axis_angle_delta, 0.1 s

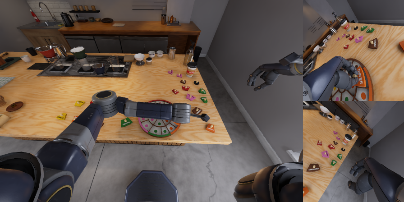R 484 -463 1221, 0 0 -100, 100 0 0, 20, tips 15 29 124, 24 64 125, 6 64 125, -10 40 66, -21 39 60. L 429 -136 1016, 0 0 -100, -98 20 0, 5, tips 15 -37 125, 24 -56 126, 6 -58 125, -10 -41 65, -22 -39 58. Base. Camera 112 0 1531, 65 2 -76, 3 -100 0

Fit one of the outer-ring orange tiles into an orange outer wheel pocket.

right position: 0.0 0.0 0.0; rotation: -0.59 -0.72 -0.35 0.1; gripper: 2.0; thumb: 0.0 0.0 0.0; index: 0.0 0.0 0.0; middle: 0.0 0.0 0.0; ring: 0.0 0.1 0.0; little: 0.0 0.0 0.0
left position: 0.1 0.2 -0.4; rotation: 0.13 0.11 0.99 0.5; gripper: 0.1; thumb: -0.1 -0.2 0.0; index: 0.0 0.1 0.0; middle: 0.0 0.1 -0.1; ring: 0.0 0.0 0.0; little: 0.0 0.0 0.0
base: 0.0 0.0 0.0
